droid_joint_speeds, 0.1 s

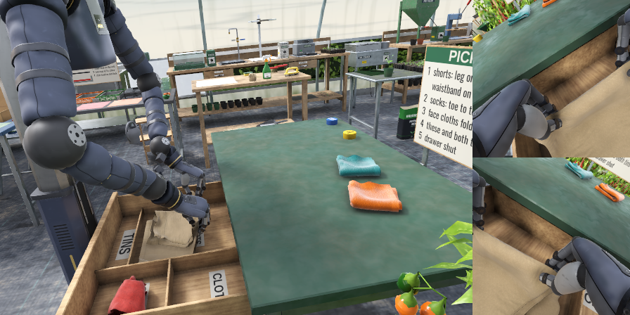R joints 6 37 -74 85 -34 -31 105, 304 -128 770, -3 24 -97, 99 12 0, 2, tips 21 36 124, 24 54 127, 5 50 127, -13 48 122, -28 49 109. L joints 20 26 -97 82 -29 -48 115, 301 44 769, -2 -21 -98, -100 9 0, 2, tips 17 -32 125, 20 -49 125, 3 -47 125, -13 -47 121, -27 -49 109. Torso joints 936. Base. Camera 355 -960 1317, 10 92 -38, 99 -14 -9

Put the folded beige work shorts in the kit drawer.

[0.05, -0.17, 0.00, -0.36, -0.38, 0.13, 0.31, 1.00, 0.000, 0.000, 0.000, 0.000, 0.000, 0.000, 0.000, 0.000, 0.000, 0.000, 0.000, 0.000, 0.000, 0.000, 0.000, -0.07, -0.12, 0.05, -0.41, -0.38, 0.24, 0.34, 1.00, 0.000, 0.000, 0.000, 0.000, 0.000, 0.000, 0.000, 0.000, 0.000, 0.000, 0.000, 0.000, 0.000, 0.000, 0.000, -0.005, 0.000, 0.000, 0.00]
